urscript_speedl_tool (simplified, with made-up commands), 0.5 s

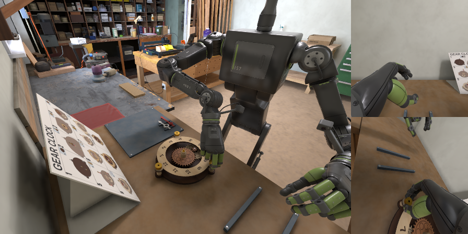R 145 454 411, 0 100 1, 0 1 -100, 17, tips 15 34 124, 24 64 125, 6 67 125, -10 43 56, -22 42 51. L 255 333 201, -81 58 -7, 35 57 74, 50, tips 15 -15 124, 23 -79 126, 6 -79 125, -10 -41 66, -21 -39 59. Base. Camera 1362, 1 54 84, 100 -2 0

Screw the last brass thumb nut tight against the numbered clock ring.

right: speedl(in_tool([0.001, 0.004, 0.001, 0.00, 0.01, 1.85]), a=5)
right: rq_move(250)
right: set_thumb([0.000, 0.000, 0.000])
right: set_index([0.000, 0.000, 0.000])
right: set_middle([0.000, 0.000, 0.000])
right: set_ring([0.000, 0.000, 0.000])
right: set_little([0.000, 0.000, 0.000])
left: speedl(in_tool([-0.001, 0.000, 0.000, 0.00, 0.00, 0.00]), a=5)
left: rq_move(123)
left: set_thumb([0.000, 0.000, 0.000])
left: set_index([0.000, 0.000, 0.000])
left: set_middle([0.000, 0.000, 0.000])
left: set_ring([0.000, 0.000, 0.000])
left: set_little([0.000, 0.000, 0.000])
set_base([0.000, 0.000, 0.000])
